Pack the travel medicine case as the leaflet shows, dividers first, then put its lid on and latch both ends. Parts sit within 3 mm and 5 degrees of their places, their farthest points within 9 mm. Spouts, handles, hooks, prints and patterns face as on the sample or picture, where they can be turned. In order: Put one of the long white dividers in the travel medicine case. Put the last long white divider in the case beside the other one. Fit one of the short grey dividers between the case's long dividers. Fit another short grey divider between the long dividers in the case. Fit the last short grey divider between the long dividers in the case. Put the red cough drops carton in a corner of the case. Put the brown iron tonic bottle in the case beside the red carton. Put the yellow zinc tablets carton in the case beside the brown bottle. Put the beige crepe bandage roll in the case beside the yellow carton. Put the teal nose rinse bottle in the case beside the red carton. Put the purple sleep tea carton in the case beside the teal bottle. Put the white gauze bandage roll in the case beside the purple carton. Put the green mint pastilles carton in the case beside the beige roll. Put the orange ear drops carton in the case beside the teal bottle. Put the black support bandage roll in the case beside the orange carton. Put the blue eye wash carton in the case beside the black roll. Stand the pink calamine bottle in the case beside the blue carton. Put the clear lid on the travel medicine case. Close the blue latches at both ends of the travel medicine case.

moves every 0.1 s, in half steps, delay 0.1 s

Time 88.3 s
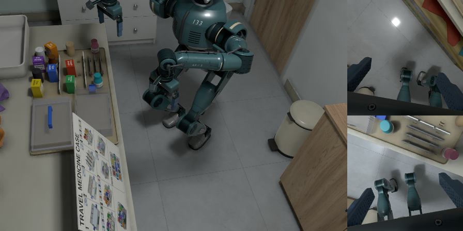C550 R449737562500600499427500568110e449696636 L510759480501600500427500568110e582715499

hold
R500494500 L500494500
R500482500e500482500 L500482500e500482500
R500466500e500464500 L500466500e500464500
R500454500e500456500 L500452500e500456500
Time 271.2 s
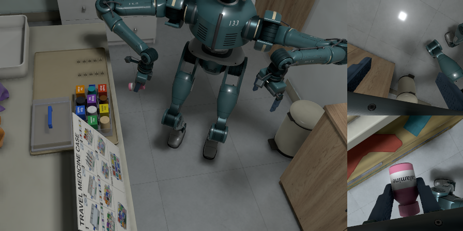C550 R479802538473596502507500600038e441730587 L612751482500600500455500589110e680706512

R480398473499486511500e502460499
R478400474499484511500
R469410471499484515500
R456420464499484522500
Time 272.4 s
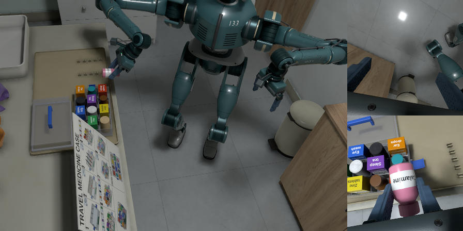C550 R450765519437576483474500597038e441719589 L612751482500600500455500589110e680706512

R449488475493488522500
R449490475493488522500e499498515
R451490475492488520500e499500515
R454488476494488519500
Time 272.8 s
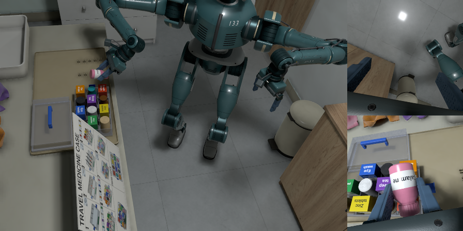C550 R439763513428564473465500594038e441720592 L612751482500600501455500589110e680706512

R456488477493490517500
R459490478491490518500
R469492483494492513500
R479494488496494508500
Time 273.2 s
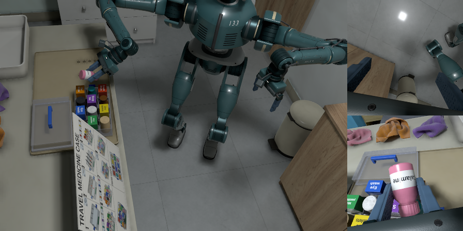C550 R429761509422552465458500591038e441721595 L612751482500600500455500589110e680706512

R489496493
R497500499499500503500
hold
hold
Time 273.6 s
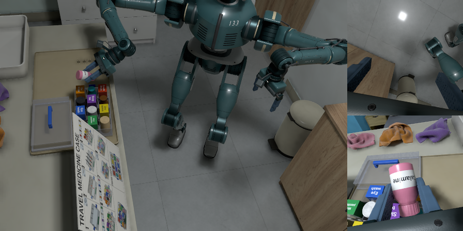C550 R427760507422549463457500590038e441722596 L612751482500600500455500589110e680706512

R500498500 B501500499
B506501493
B515503482
B525506469
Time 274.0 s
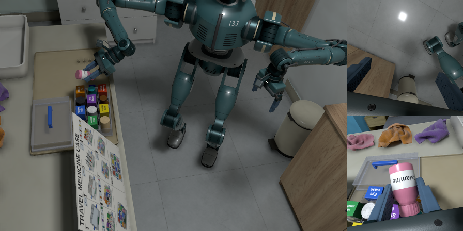C550 R426760508421549464458500591038e440722596 L610751480500600500456500590110e679706510

B535507457
B544508447
B551509438
B556510432
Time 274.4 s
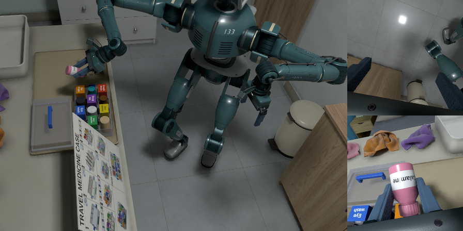C550 R413760514417549475471500596038e440722598 L592751460500600500469500595110e666706483

B559510428
L500500500 B562510425
B562510425
B559510428
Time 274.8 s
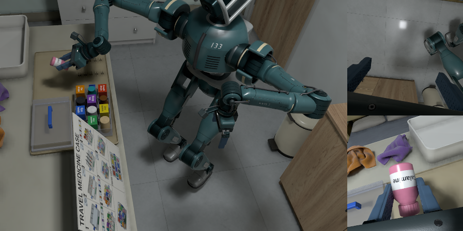C550 R395760525413549494493500600038e440722602 L557751433501600500491500600110e636706441

B555510433
B550509439
B542507448
B533506459
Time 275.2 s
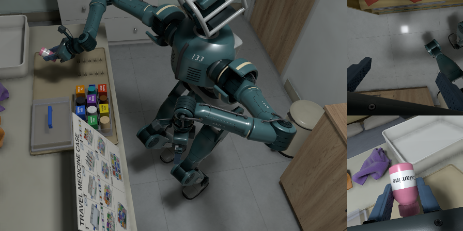C550 R381760539414550512513500599038e440722605 L522751416501600500511500599110e599706407

B523505471
B513503483
hold
hold
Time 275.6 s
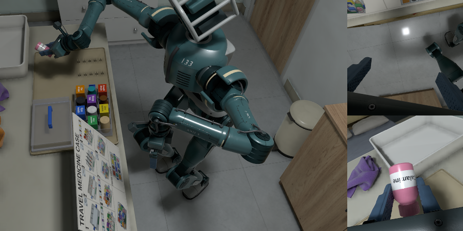C550 R376760545415550518521500598038e441722607 L507751412501600500519500598110e579706394

hold
hold
hold
hold
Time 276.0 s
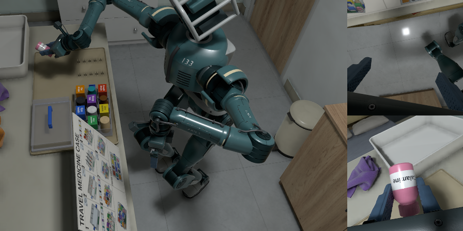C550 R376760545415549518521500598038e441722607 L508751413501600500519500598110e579706395

R500500500486508503500
R500500500470516506500
R500500500455526509500
R500500500441536514500
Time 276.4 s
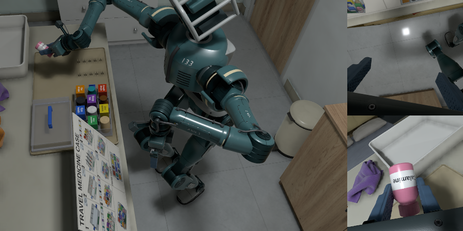C550 R376760545415550518529516595038e441722607 L508751413501600500519500598110e579706394

R500500500427544517500
R500500500419548517500
R500500500414550519500
R500500500412552520500
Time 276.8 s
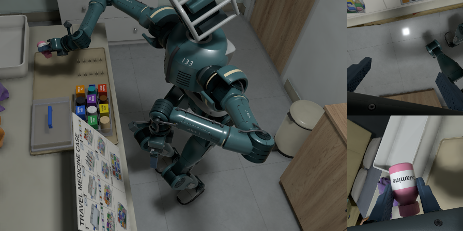C550 R376760545415550518550565558038e441724607 L508751413501600500519500598110e579706394

R500500500410554521500
R501500502410552521500
R500500500410552521500e503500501
R500500500409554519500
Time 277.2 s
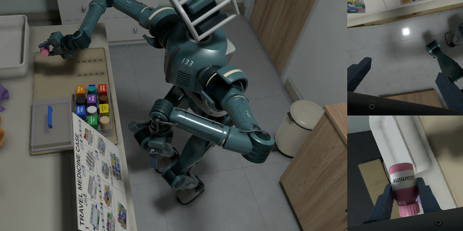C550 R376760545415549518546587482038e441726608 L508751413501600500519500598110e579706394

R501498497411552518500
R502500499412552520500
R501500502415550519500
R500500500421548517500
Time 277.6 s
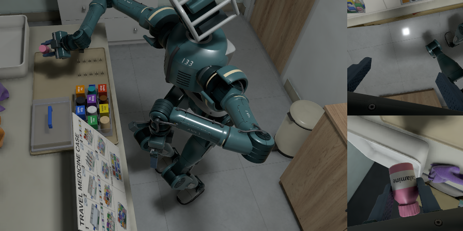C550 R376760545415550518516556419038e441727608 L508751413501600500519500598110e579706394

R500500500431540515500
R500500500443534513500
R500500500457526511500
R500500500468518507500
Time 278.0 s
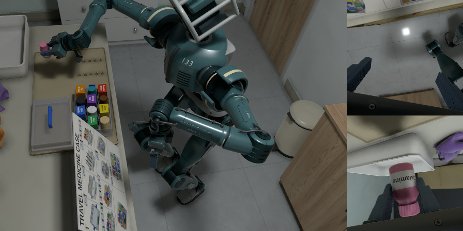C550 R376760545415549518485511402038e441729608 L508751413501600500519500598110e579706394

R500500500484510503500
hold
hold
R500498500500500500500
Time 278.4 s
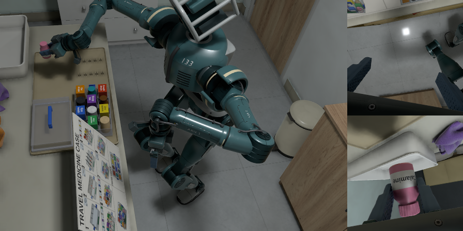C550 R376760545415549519479501402038e441729608 L508751413501600500519500598110e579706394

R500502500
R500514500
R500530500
R502552499500498500500
R502570499498498501500
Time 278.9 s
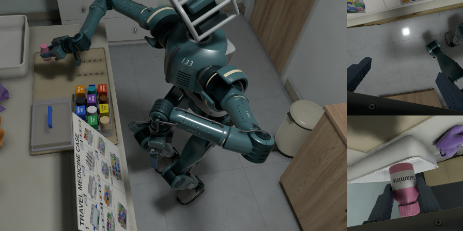C550 R376765545415549518479500402038e441730608 L508751413501600500519500598110e579706394

R502582499e496514495
R502584499e492512488
R502572499499498498500e491508486
R504560499e488492485
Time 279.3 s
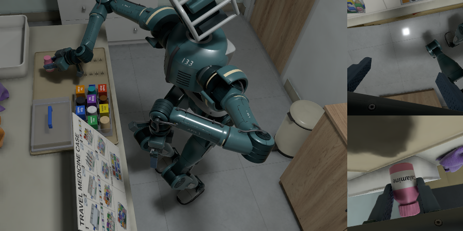C550 R377783545415550517480500402038e440733606 L508751413501600500519500598110e579706394

R502540499e487486481
R500526500e488482483
R501520502500500500500e491486486
R501516502e492486490
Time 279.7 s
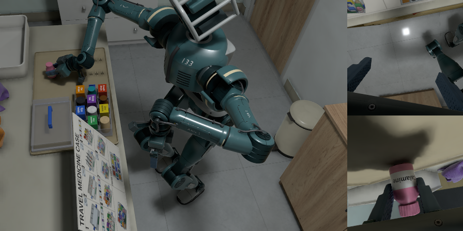C550 R377791545415550516481499402038e437731602 L508751413501600500519500598110e579706394

R500510500
R499502498500500500516
hold
R500502500
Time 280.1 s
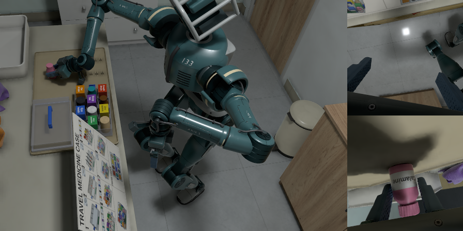C550 R377793545415550516481499402047e436729601 L508751413501600500519500598110e579706394

hold
hold
hold
R500498500499500496496
R500496500499500492500
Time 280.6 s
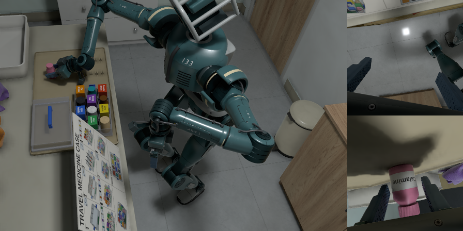C550 R377793545415550516481499402054e436729601 L508751413501600500519500598110e579706394

R500492500497500486500
R500492500496500482500
R500490500495498479500
R500490500495498479500
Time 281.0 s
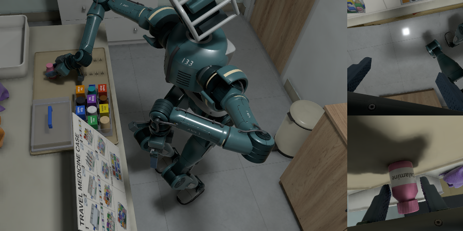C550 R377791545420558515481499402050e437728603 L508751413501600500519500598110e579706394

R500490500497500478500
R500490500497500478500
R500488500497500478500
R500488500497500478500
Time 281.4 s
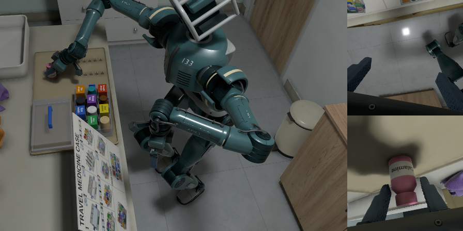C550 R377789545431571512482499402050e439726605 L508751413501600500519500598110e579706394

R500488500494500477500
R503490501494500477500
R502486499496498476500
R502486499496498476500
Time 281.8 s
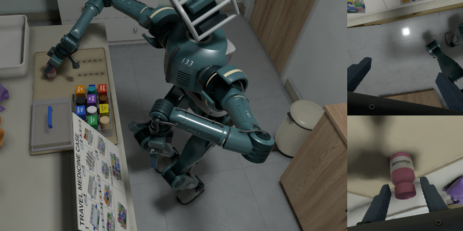C550 R377787545444583509482499402050e439724606 L508751413501600500519500598110e579706394

R502486499495500474500
R502486499495500474500
R502486499495500474500
R502484499495500472500
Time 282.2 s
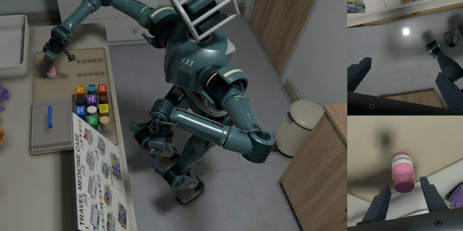C550 R377784545461592506482499402050e439723604 L508751413501600500519500598110e579706394

R503484501497498472500
R503482501497498472500
R503482501495500472500e488486477
R502482499495500474500
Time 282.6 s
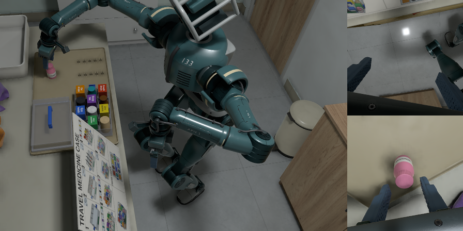C550 R378780545482598502483499401050e437721601 L508751413501600500519500598110e579706394

R502486499497500478500
R502490499497500484500
hold
R502498499499500498500
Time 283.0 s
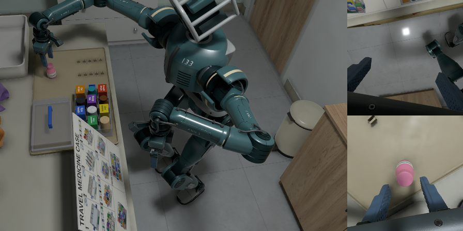C550 R378777545498600499483499401050e434719596 L508751413501600500519500598110e579706394

R500500500
hold
R500502500500500500494
R500510500502500499500
R501520502
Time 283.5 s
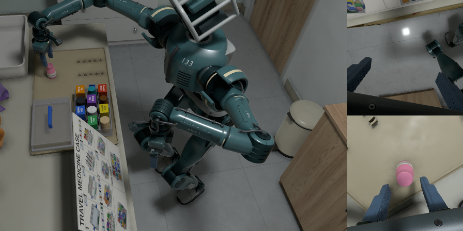C550 R379776545500600499483498401048e434719596 L508751413501600500519500598110e579706394

R501532502
R501538502
R500532500
R500524500
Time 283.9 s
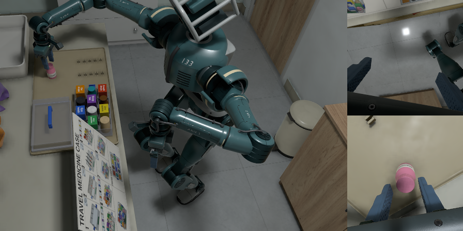C550 R379783545500600499483499401044e434721596 L508751413501600500519500598110e579706394

R500514500
hold
hold
R500498500500500500481
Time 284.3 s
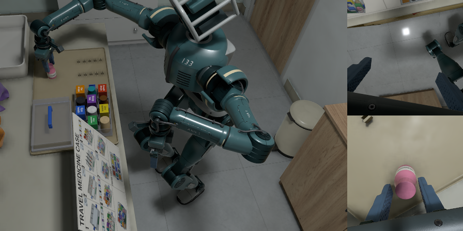C550 R379786545500600499483499401044e434722596 L508751413501600500519500598110e579706394

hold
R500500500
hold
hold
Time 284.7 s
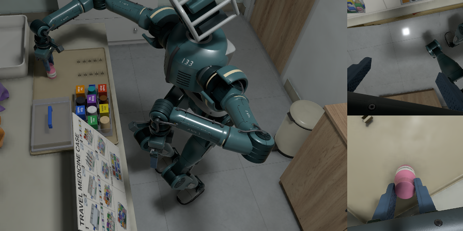C550 R379786545500600499483499401030e434722596 L508751413501600500519500598110e579706394

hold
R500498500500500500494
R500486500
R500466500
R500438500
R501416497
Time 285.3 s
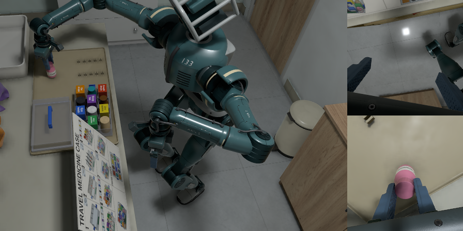C550 R379783545500600499483499401030e434721596 L508751413501600500519500598110e579706394

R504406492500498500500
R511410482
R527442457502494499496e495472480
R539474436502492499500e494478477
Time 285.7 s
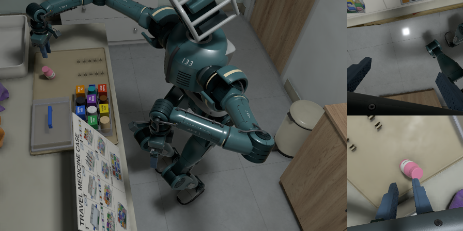C550 R380764543499600499484499401024e434716595 L508751413501600500519500598110e579706394

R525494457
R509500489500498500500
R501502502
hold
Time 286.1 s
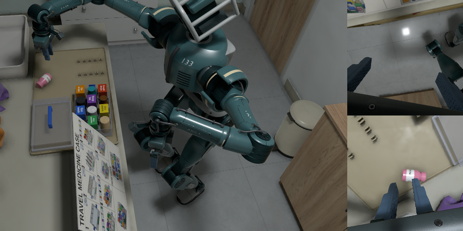C550 R385760535499600500488500401025e433713592 L508751413501600500519500598110e579706394

hold
R499504498499494498531
R497508499499488496500
R495514498500480494500
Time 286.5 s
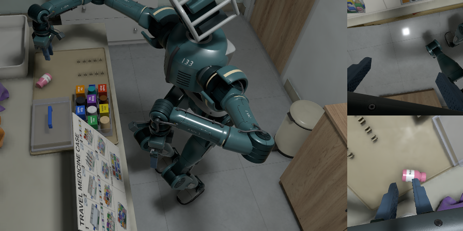C550 R385760535500600500490500401028e433713592 L508751413501600500519500598110e579706394

R492520496501474491500
R490524495501470489500
R490524497501468489500
R490522497501468491500
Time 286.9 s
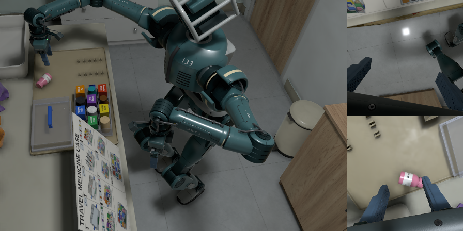C550 R384765534506600500508500400056e432715588 L508751413501600500519500598110e579706394

R490524497501468491500
R490524497503468490500
R490524497503468490500
R490522497503468490500
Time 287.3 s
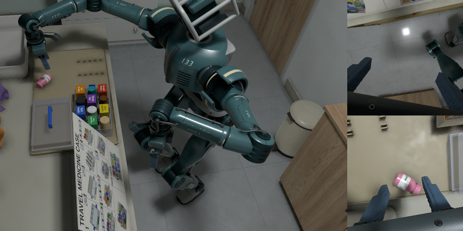C550 R381770533513599504532500405056e429717582 L508751413501600500519500598110e579706394

R489522499506468492500
R489522499506468492500
R489522499506468492500
R489522499506470492500
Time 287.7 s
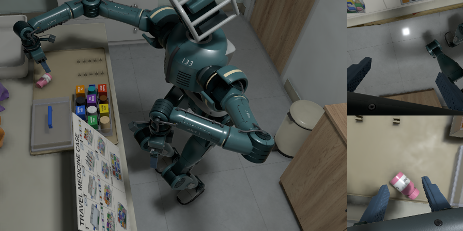C550 R379775533518598512554500416056e427719574 L508751413501600500519500598110e579706394

R489522499506470494500
R489522499506470494500
R489522498506470494500
R489522498506470494500
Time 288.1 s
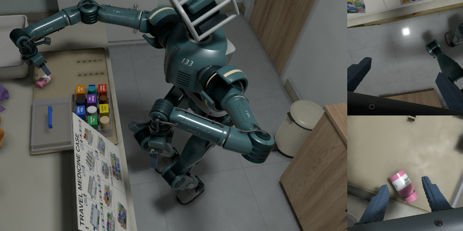C550 R377780533520596521572500431056e426722566 L508751413501600500519500598110e579706394

R489520499509470495500
R489520499509472495500
R489518499508474497500
R491514499506480498500
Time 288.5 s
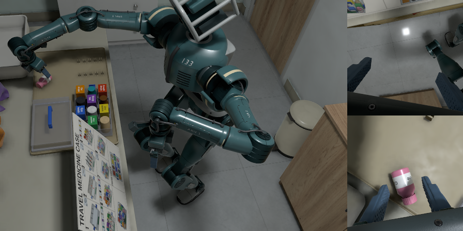C550 R374784533519593531586500449056e426725557 L508751413501600500519500598110e579706394

R494508500504488499500
R496504501
R500502500500498500500
hold
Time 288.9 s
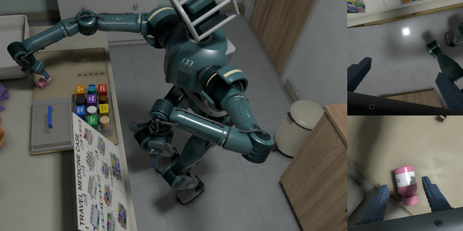C550 R373786533516592535591500458056e426726554 L508751413501600500519500598110e579706394

hold
R497512499498502501500
R496528499498504501500
R498536501
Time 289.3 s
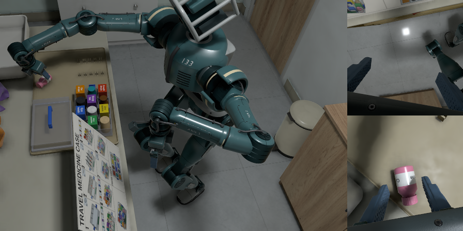C550 R373787533516592535591500458056e426727554 L508751413501600500519500598110e579706394

R500536500
R500534500
R500530500
R500518500
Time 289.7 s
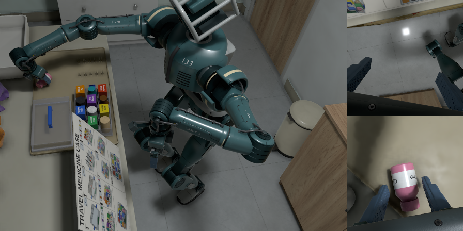C550 R373795533517592534590500457056e427731552 L508751413501600500519500598110e579706394

hold
hold
R500498500500500500479
hold
hold
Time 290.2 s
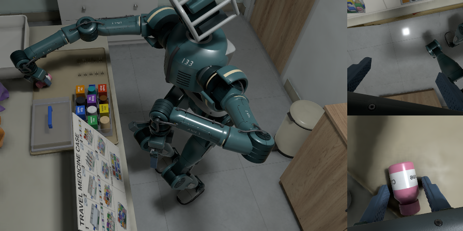C550 R373797532517592534590500457055e427732551 L508751413501600500519500598110e579706394

hold
hold
hold
R500498500500500500495
R500486500
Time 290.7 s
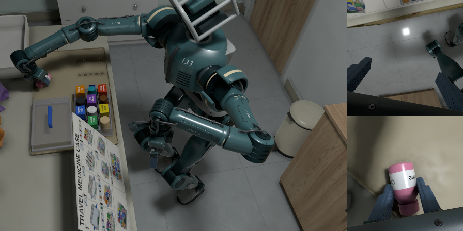C550 R373797533517592534590500457039e427732551 L508751413501600500519500598110e579706394

R500472500
R500462500497500503500
R502462499493500505500
R504476499486500507500
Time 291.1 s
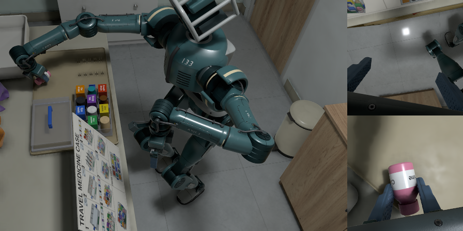C550 R373791532515593533590501457038e426729554 L508751413501600500519500598110e579706394

R506492498478500510500
R508500499476500510500e505482575
R508502499474500511500
R508502497474500511500
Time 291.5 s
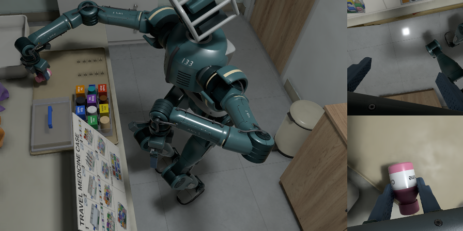C550 R374789532508598518590501457038e426724568 L508751413501600500519500598110e579706394

R508502497472500512500
R508502497473500514500
R508502497473498514500
R508502497472498512500
